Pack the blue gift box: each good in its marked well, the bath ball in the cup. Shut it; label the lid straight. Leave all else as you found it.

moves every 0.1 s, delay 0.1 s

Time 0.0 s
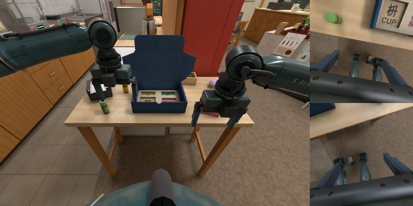C542 R548584314501600500600499495110e615539283 L467574336500600501600500495110e401529302

hold
R500498500 L500498500
R500492500e500492500 L500492500e500492500
R500484500e500483500 L500484500e500483500
R500477500e500478500 L500477500e500478500
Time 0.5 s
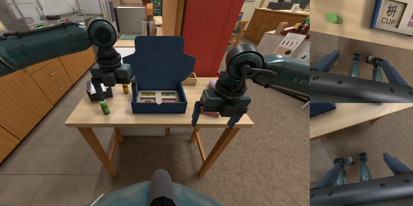C542 R548584314501600500600499495110e615539282 L467574336500600501600500495110e401529302

R500473500e500477500 L500473500e501477500
R500477500e500479500 L500477500e501479500
R500481500e500482500 L500481500e500482500
R500483500e500482500 L500483500e500482500
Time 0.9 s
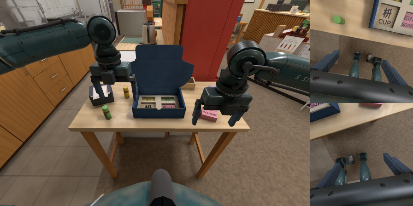C542 R548582314501600500600499495110e615538283 L467572336500600501600500495110e401528302

R500482500e500482500 L500482500e500482500
R500483500e500483500 L500483500e500482500
R500484500e500483500 L500483500e500483500
R500483500e500483500 L500483500e500483500
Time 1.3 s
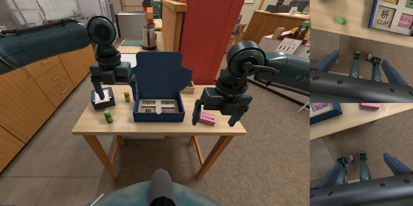C542 R548582314501600500600499495110e615538283 L467572336500600501600500495110e401528302

R500485500e500484500 L500485500e500484500
R500491500e501487500 L500491500e499487500
hold
L500501500
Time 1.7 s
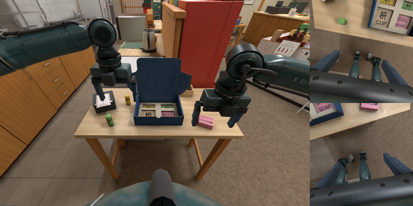C542 R548584314501600500600499495110e615539283 L467574336500600501600500495110e401529302

hold
hold
hold
B504500500
B515500501
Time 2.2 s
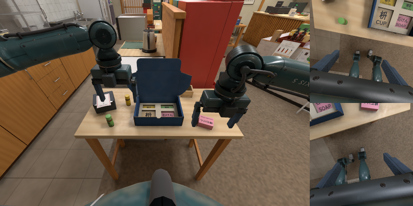C542 R548584314501600500600499495110e615539283 L467574336500600501600500495110e401529302

B529499503
B543499504
B553499505
B559499505
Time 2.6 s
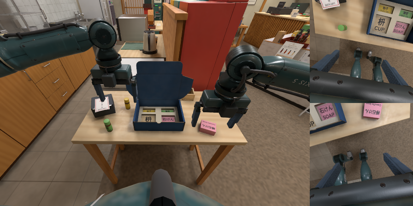C542 R548584314501600500600499495110e615539286 L467574336500600501600500495110e401529305

B560499505
B558499505
B552499505
B542499504
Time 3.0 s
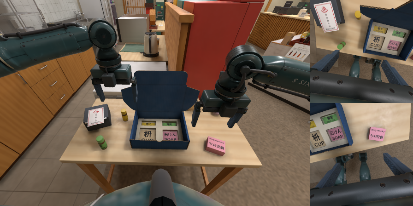C542 R548584314501600500600499495110e615539285 L467574336500600501600500495110e401529304

B529499503
B515500501
hold
hold
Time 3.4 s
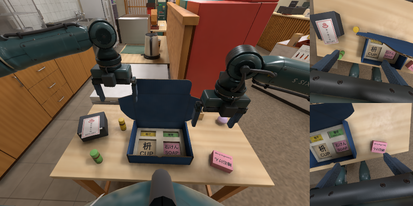C542 R548584314501600500600499495110e615539282 L467574336500600500600500495110e401529301

hold
hold
hold
hold
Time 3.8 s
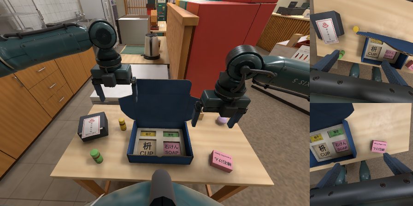C542 R548584314501600500600499495110e615539282 L467574336500600501600500495110e401529302

L499501500500501500500
L497507503502506498500
L494515507504513495500
L491521510506520493500
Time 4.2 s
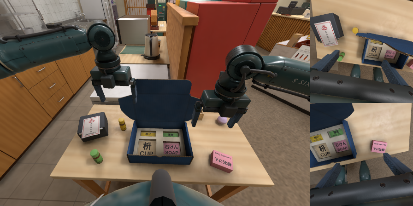C542 R548584314501600500600499495110e615539283 L466577337503600503599497485110e398532301

L490524511508526492460
L491523511509529490460
L491521510509529490460
L490520510509529490460
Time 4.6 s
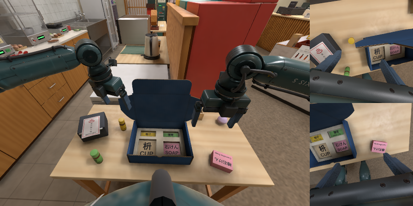C542 R548584314501600500600499495110e615539283 L462587342520597511584489446091e389540294

L488522511509529490500e483515482
L485526512509529490500e485514483
L484528513509530490500
L484529513510530490500
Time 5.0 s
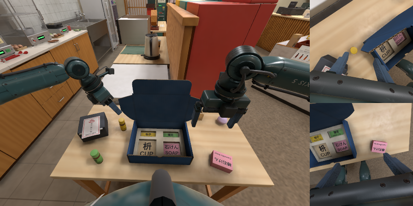C542 R548584314501600500600499495110e615539283 L455598347539592510551488415060e383547287

L487527512510529490500
L491525509509528491500
L496523506509527491500
L501518504507521493500
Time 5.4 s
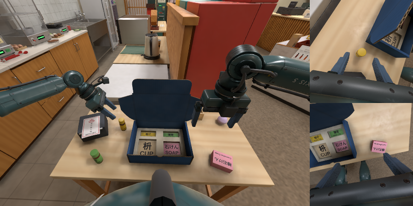C542 R548584314501600500600499495110e615539282 L451609351554584502510495401060e384555286

L504513502505514496500
L503506500503507498500
hold
hold
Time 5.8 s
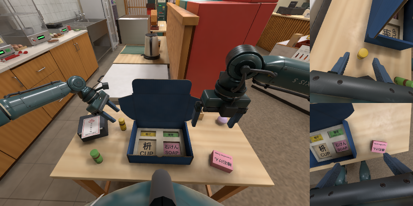C542 R548584314501600500600499495110e615539283 L452613351557582498497500400060e385558287

hold
L505505498
L509511496
L512514496e504502504
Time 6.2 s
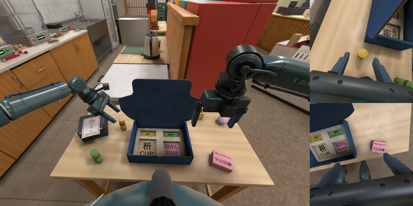C542 R548584314501600500600499495110e615539283 L454615351557582498497500400060e386559287

L511515497
L510514498
L509513499
L506507500
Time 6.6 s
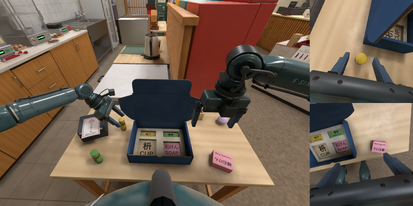C542 R548584314501600500600499495110e615539283 L459621350557582498497500400060e388561289

hold
L500500500
L500500500500501500465
hold
L500500500500500500500
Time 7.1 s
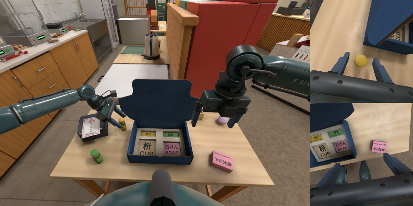C542 R548584314501600500600499495110e615539283 L459622350557582498496500400055e388561289

hold
hold
hold
hold
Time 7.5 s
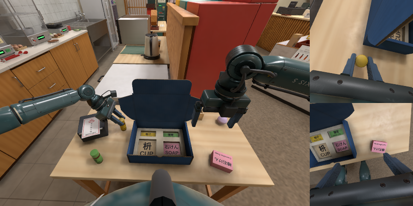C542 R548584314501600500600499495110e615539283 L459622350557582498496500400028e388561289

L500500500500500500496
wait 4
R485503503500500507500 L499488500
R468505507501500516490 L498477501
R452506512501500523500 L491471503500500497500
R441505515501500528500 L483470504500500494500
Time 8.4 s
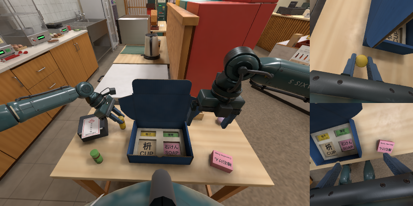C542 R539586316486599501599514495101e614543284 L459615350558582498496500400028e386559288

R436506515501500531500 L472466507500500491500
R440506513501500531500e493526504 L467462507499500489500
R457507509501500525500e495525500 L471463501499500487500
R474507505501500518500e499521496 L481466493500500486500
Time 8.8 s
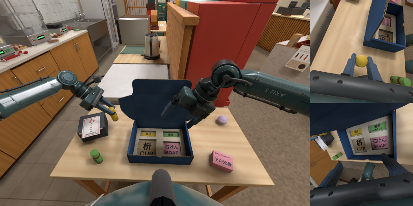C542 R514589322446584502584554496100e610554287 L447600352569573497496500400028e381556283

R488505502501500510500 L497474481500500486500
L513480470499501486500
L529488463499501486500
L540494461499500485500e489501479
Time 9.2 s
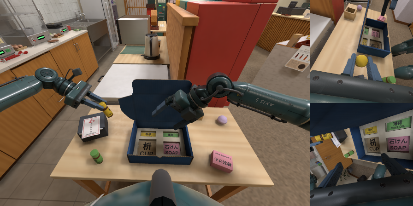C542 R509590323436577503576564497100e610558286 L448590343582557497496500400028e375556273

L548499465499500484500e494505486
L552503471499500483500e501514496
L556507480499500482500e509523506
L558510486499500482500e516534511
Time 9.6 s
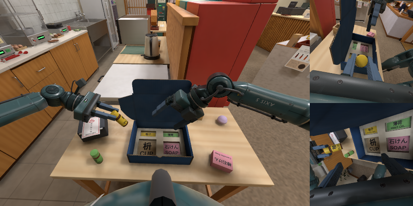C542 R509590323436577503577564497100e610557286 L469590329593536496496500400028e375561271

L555510489500500484500e522544510
L551510491500500485500e527550506
L540507494500500489500e525541503
L527505496499500493500e518526502
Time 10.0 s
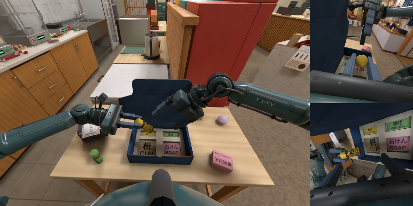C542 R509590323436577503577564497100e610557286 L492594324599513495495500400028e386580274

L514502498e509512501
Le502503500
hold
hold
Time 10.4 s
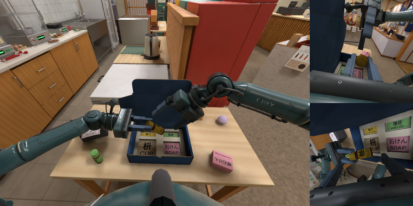C542 R509590323436577503577564497100e610557286 L497595323600509495496500400028e388583275

hold
R494506500
R488511500
R485514500500499499500
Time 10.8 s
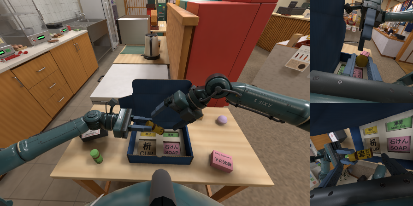C542 R507593323436577503577564497100e608559287 L497595323599509495495500400028e388583275

R486514500
R488514500
R490513501
R494508500
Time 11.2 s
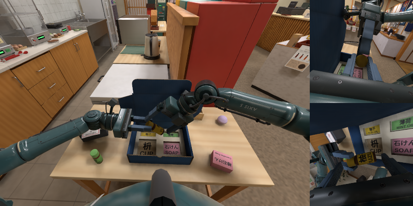C542 R502599323437577502577563497100e604562290 L497595323599509495495500400028e388583275

hold
R500500500 L500500500
R500500500500500500473
hold
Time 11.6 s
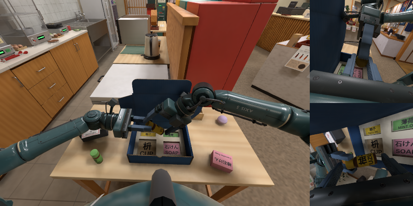C542 R501599323437577502577563497094e604562290 L497595323599509495495500400028e388583275

hold
hold
hold
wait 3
L500500500500500500522
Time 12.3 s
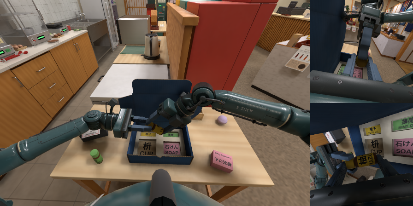C542 R501599323436577502577564497075e604562290 L497595323599509495495500400028e388583275

hold
hold
hold
hold
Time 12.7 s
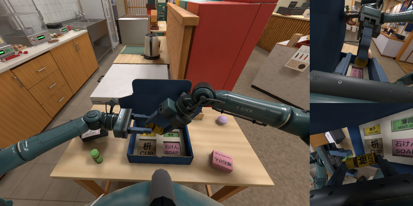C542 R501599323437577502577563497075e604562290 L497595323599509495495500400050e388583275

hold
L493499501
L481498501e492499489
L471499500500499503500e487494485
L468501498501500509500
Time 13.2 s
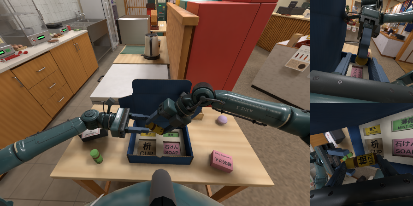C542 R501599323437577502577563497075e604562290 L491594324599509496496499400050e385581271

R498504503502501496500 L463504495501500517510
R495513508504502489500 L455506490501500525500
R488521514506502481500 L448508486501500530500
R482529519508503475500 L444510484501501531500
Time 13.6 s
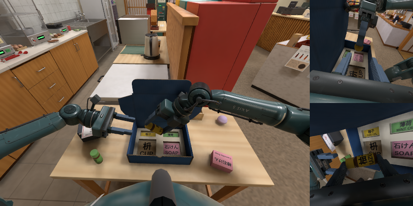C542 R500603326446584506584555498075e596560296 L474596321592538497496500400050e373565264

R482530522509504471500 L441511483501501529500
R486528520510504469500 L440512482500500524500
R492522516509504472500 L445517482500500522500
R498517510507503479500 L452524482501501525500
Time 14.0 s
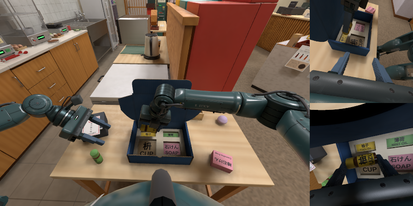C542 R493615335486597520599515498075e571555307 L448601313570571497496500400060e367550253

R501517508505502487500 L465526485501501525500
R502521506 L480523491501500519500
R501519504 L491516496500500512500
R500509502
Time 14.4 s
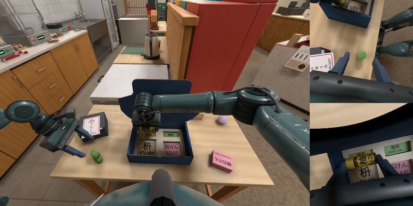C542 R493623338503597526600499496075e564557307 L435611308545589499496500400060e366548251

hold
hold
R500500500
hold
hold
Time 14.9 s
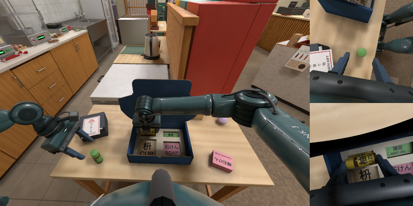C542 R493625338502597526600499496075e564557307 L435612308543590498496500400060e366548251

L501500499
hold
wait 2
R500501500
R499503501
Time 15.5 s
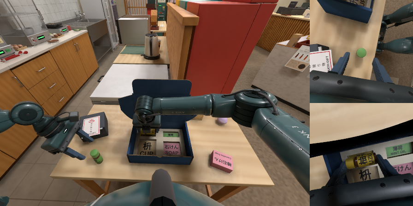C542 R493625338502597526600499496075e564557307 L435612308543590498496500400060e366548251

R499504501
R499504501
R499504501
R500505500
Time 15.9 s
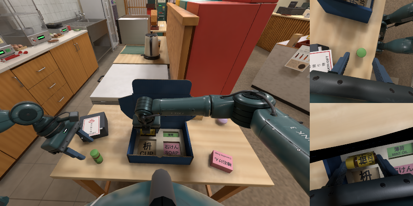C542 R493627339502597526600499496075e563558307 L435612308543590498496500400060e366548251

R500505500
R500505500
R500505500
R500505500
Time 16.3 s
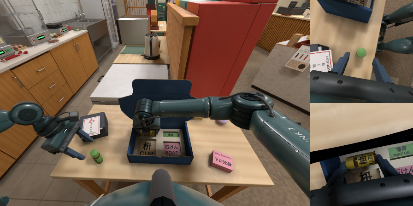C542 R493629339502597526600499496075e563559307 L435612308543590498496500400060e366548251

R500503500
hold
R500500500
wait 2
R500500500500500499509
hold
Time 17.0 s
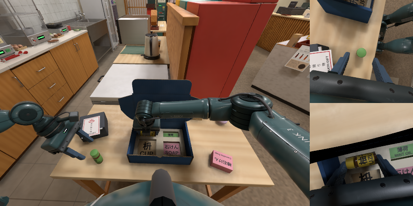C542 R493630339502597526600499496075e562559307 L435612308543590498496500400060e366548251

R500500500500500500500
R500500500
hold
hold
